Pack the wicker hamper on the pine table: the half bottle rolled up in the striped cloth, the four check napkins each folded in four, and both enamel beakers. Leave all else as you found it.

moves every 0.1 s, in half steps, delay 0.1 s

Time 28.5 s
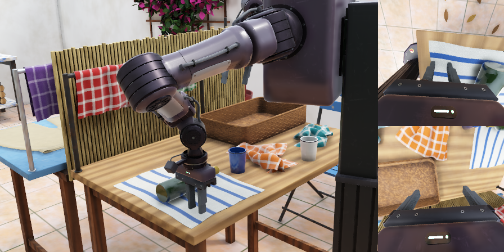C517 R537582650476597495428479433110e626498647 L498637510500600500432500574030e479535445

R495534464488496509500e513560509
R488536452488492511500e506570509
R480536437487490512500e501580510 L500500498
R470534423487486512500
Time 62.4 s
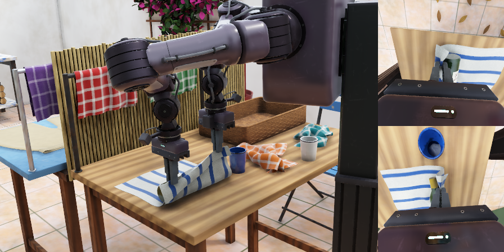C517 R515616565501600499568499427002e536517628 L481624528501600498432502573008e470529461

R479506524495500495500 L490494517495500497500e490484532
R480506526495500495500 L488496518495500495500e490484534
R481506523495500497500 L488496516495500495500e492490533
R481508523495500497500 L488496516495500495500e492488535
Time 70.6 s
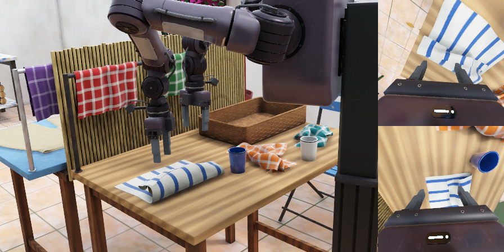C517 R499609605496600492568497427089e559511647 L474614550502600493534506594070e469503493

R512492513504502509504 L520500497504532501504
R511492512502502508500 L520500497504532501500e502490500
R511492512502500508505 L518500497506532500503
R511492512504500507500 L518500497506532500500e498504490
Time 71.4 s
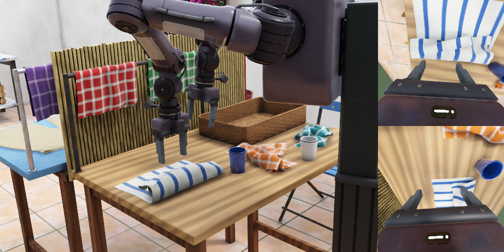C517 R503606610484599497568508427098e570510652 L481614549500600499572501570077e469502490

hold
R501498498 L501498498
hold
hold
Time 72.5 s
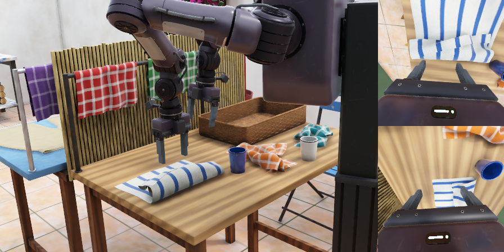C517 R503606611484599497567509427098e571510652 L482615549499600500573500568077e469502490

L514530490
L512534491e492534502
L509534494e493544498
Re495496497 L505528497e495540497
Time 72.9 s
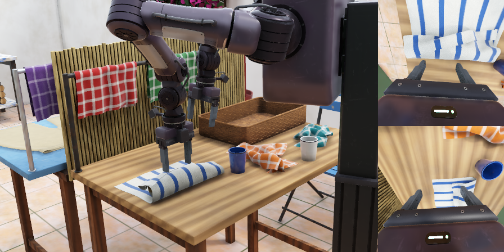C517 R503605611484599497567509427098e571510652 L484622547500600500573500568077e468507490

R501498498 L503518497e496526499
L502508500e498514500
hold
hold
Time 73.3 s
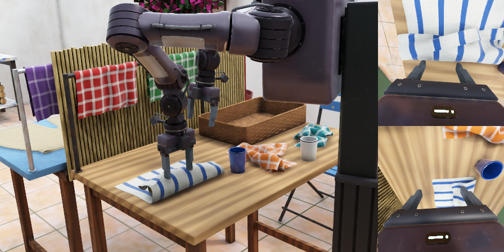C517 R503606610484599497567509427098e570509652 L485626547500600500573500568077e467513489

hold
hold
L501502498
L501506498
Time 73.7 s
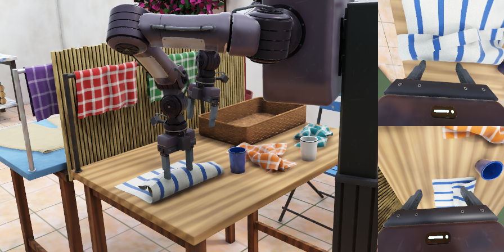C517 R503606610484599497567509427098e570509652 L485626547500600500573500568077e467514489

L501508498
L501506498
L502504500
L500502500
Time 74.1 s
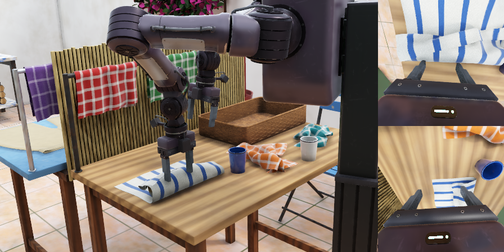C517 R503606610484599497567509427098e570509652 L485628547500600500573500568077e467514490

L497498503
L494498508
L490498511
L490500511
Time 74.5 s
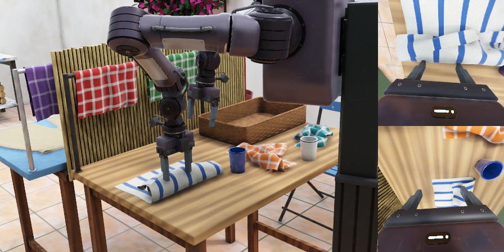C517 R503606610484599497567509427098e570509652 L484628548500600500573500568077e467515490

L488500511
L489500513
L487500514
L488502516
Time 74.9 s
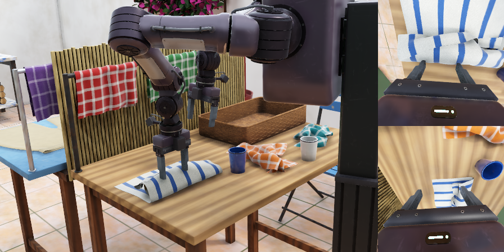C517 R503606610484599497567509427098e570509652 L481628551500600500573500568077e467515492

L486500516
L486500516
L486502516
L486502516
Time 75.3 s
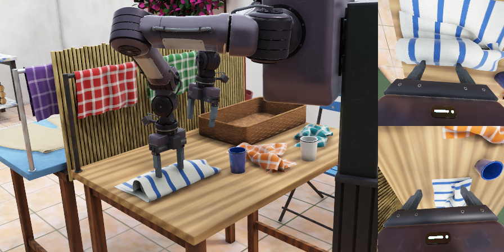C517 R503606610484599497567509427098e570509652 L477628555500600500573500568077e467515495

L486500516
L484500517
L484502517
L486502516
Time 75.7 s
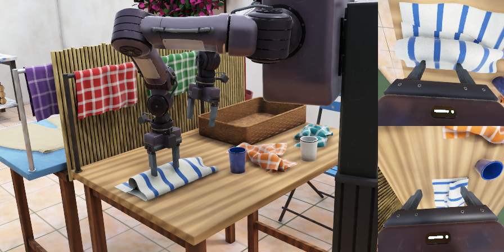C517 R503606610484599497567509427098e570509652 L474628559500600500573500568077e468516498

L486502516
L486502516
L485504514
L485502514
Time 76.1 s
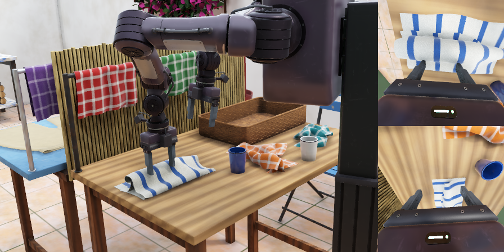C517 R503606610484599497567509427098e570509652 L470629563501600500573500568077e469517501

L487502514
L489502513
L488504511
L490504511
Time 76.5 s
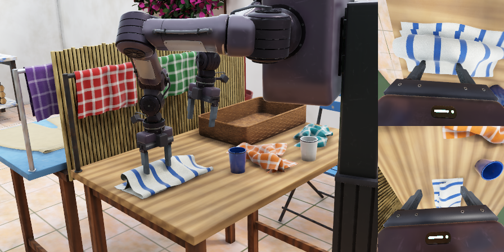C517 R503606610484599497567509427098e570509652 L467630566501600500573500568077e469518504

L490504509
L492504508
L495502503
hold
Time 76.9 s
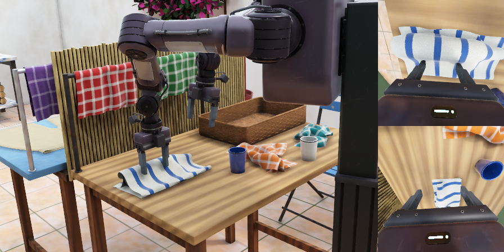C517 R503606611484599497567509427098e570509652 L465631569501600500573500568077e470519507

L501498498
hold
hold
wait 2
L501486498500494500503
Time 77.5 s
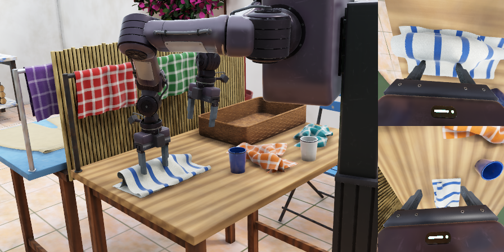C517 R503606611484599497567509427098e570509652 L465631569500600500573500568077e470519507

L501474498500488500508
L503466497500480502500
L503462497500472502510
L500472500500468500500
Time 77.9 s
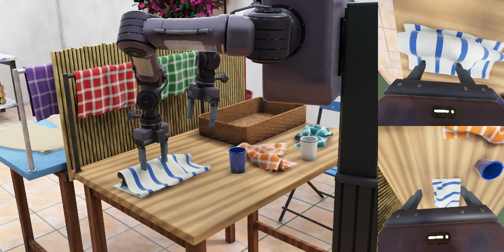C517 R503606611484599497567509427098e570509652 L465626569500600500567500574077e470517505

L499488504500468500503
L499496504500470500500
L499496504500470500500
L499496504500468500500
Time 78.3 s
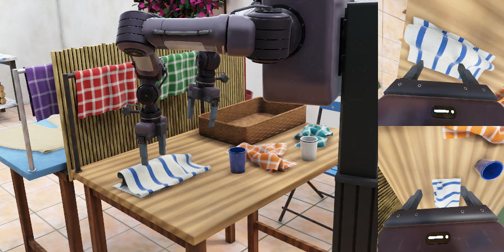C517 R503606611484599497567509427098e570509652 L464622570500600500547500588089e469517504

L501496504500468500503
L499496504500470500500
L499496504500470500500
L499496504500468500500
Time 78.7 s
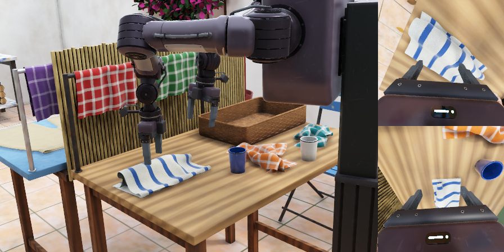C517 R503606610484599497567509427098e570509652 L464622571500600500524500597092e469519505

L499496504500468500503
L499496504500470500500
L499496504500470500500
L499494504500468500500
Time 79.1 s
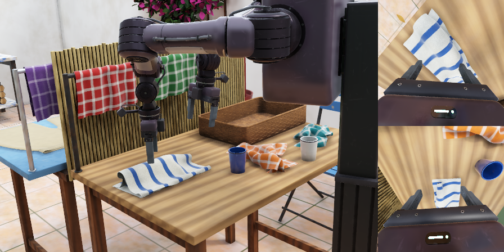C517 R503606611484599497567509427098e570509652 L463621573500600499500501600095e470521506

L499496504500468500504
L499496504500470502500e503500512
L499496504500470502500
L499494504502468500500
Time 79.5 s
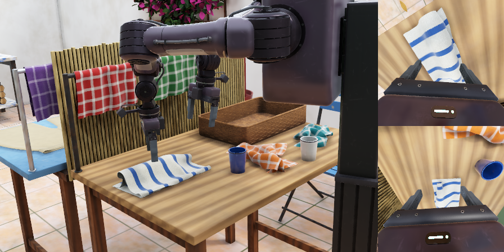C517 R503606611484599497567509427098e570509652 L463621574500600499475501597099e470522507

L499498504502468500500
L498506507500470500500
L496512509500470500500
L496516509500468500500
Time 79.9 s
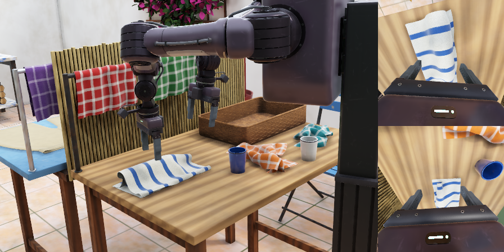C517 R503606610484599497567509427098e570509652 L462621576500600500453500588099e470524508

L496520509500470500500
L496516507500478500500
L497510505500486500500
L500504502500492502500
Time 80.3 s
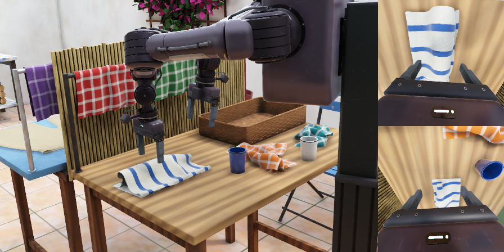C517 R503606611484599497567509427098e570509652 L461625578500600499435501576099e472528511

hold
hold
hold
hold
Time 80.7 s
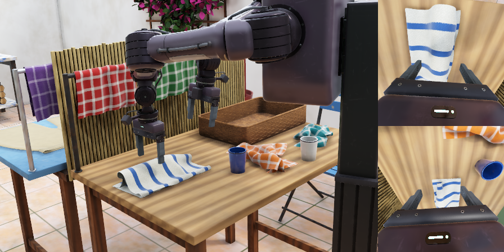C517 R503606611484599497567509427098e570509652 L461626579500600500432500573099e472529511

hold
L499498496
hold
L501498496
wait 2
L501504498
L501512498
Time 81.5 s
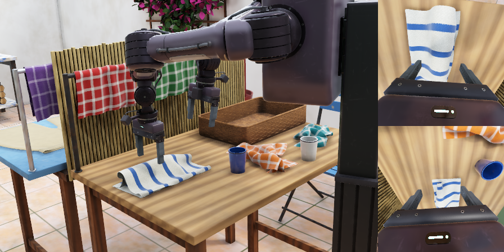C517 R503606611484599497567509427098e570509652 L461626579500600500432500573099e472529511

L503520497
L503524495500500500496
L503528495
L503530497502500500494
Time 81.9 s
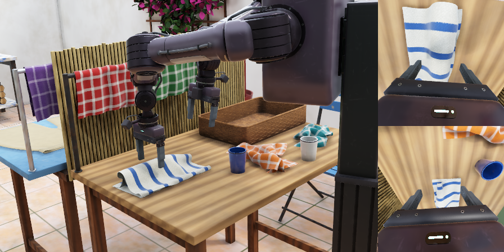C517 R503606611484599497567509427098e570509652 L461630579500600499432500573099e473531512

L503528495
L503526495
L501522498
L501514498
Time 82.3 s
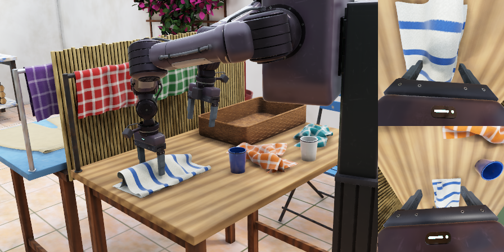C517 R503606611484599497567509427098e570509652 L461637578500600500432500573093e473535512

hold
hold
L501498498500500500484
hold
hold
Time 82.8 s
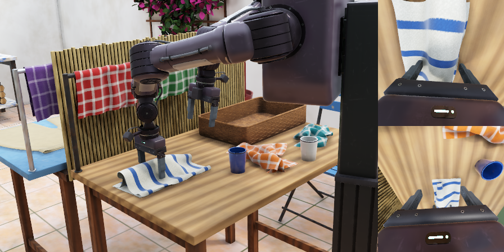C517 R503606611484599497567509427098e570509652 L461639578500600500432500573093e474536513

hold
hold
hold
hold
hold
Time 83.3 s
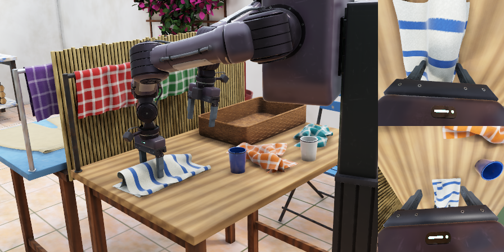C517 R503606611484599497567509427098e570509652 L461639578500600500432500573077e474536513

L501498498500500500486
hold
L501498498500500500497
hold
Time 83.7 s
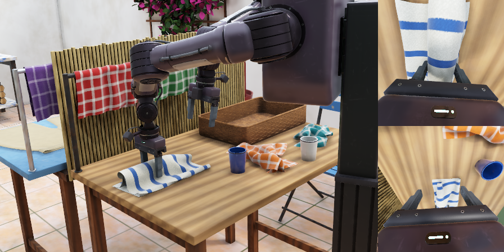C517 R503606611484599497567509427098e570509652 L461639578500600500432500573063e474536513

L501498498500500500490
L501498498500500500490
L501498498502500500490
hold
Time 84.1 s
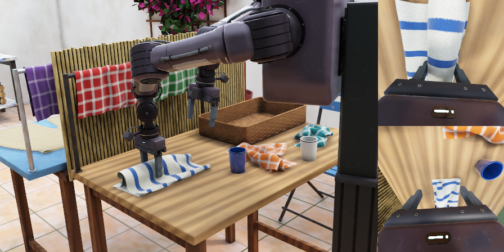C517 R503606611484599497567509427098e570509652 L461639578500600500432500573062e474536513

L501498498500500500500
hold
hold
hold
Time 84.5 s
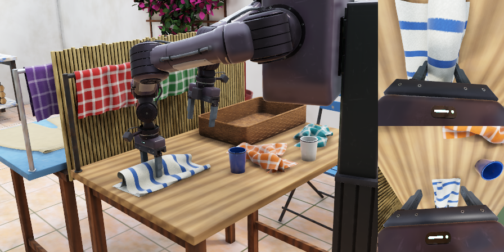C517 R503606611484599497567509427098e570509652 L461639578500600500432500573062e474536513

hold
L503492495
L504484493
L508476490
L513470486
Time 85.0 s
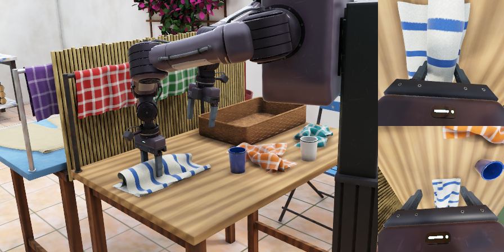C517 R503606611484599497567509427098e570509652 L462637578501600500432500574061e473535512

L518472481
L523480476500500502500
L526488473
L525494471e493496479
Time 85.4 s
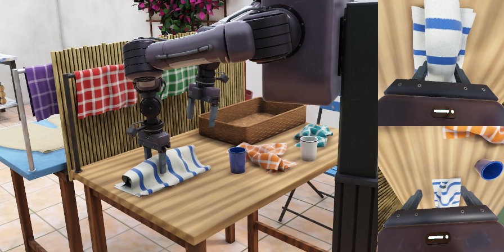C517 R503606611484599497567509427098e570509652 L466633573500600500432500573061e471533507

L527496470e493494481
L527494470
L525494471
L525494471
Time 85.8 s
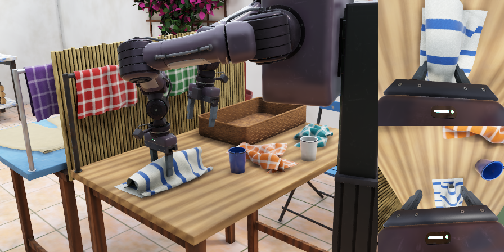C517 R503606611484599497567509427098e570509652 L471633567500600500432500573061e469532501

L527494470
L527494470
L528496472
L528498472
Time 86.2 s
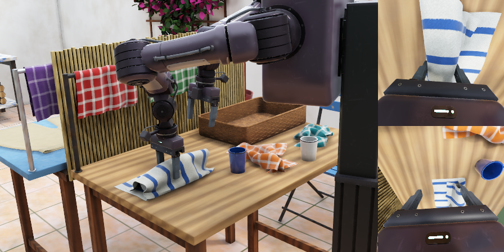C517 R503606610484599497567509427098e570509652 L477633561500600500432500573061e468533495

L525500471
L526504473
L524506473
L523506476
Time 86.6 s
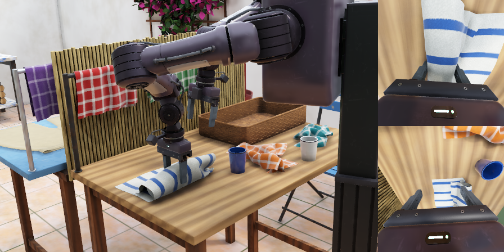C517 R503606610484599497567509427098e570509652 L483635555500600500432500573061e468534491

L520504480
L513502486
L508500492
hold
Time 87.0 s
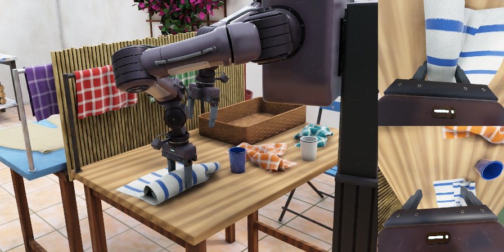C517 R503606610484599497567509427098e570509652 L486637552500600500432500573061e468535488

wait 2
L502496500
L502498500
L502500500
L500502500
L500504500
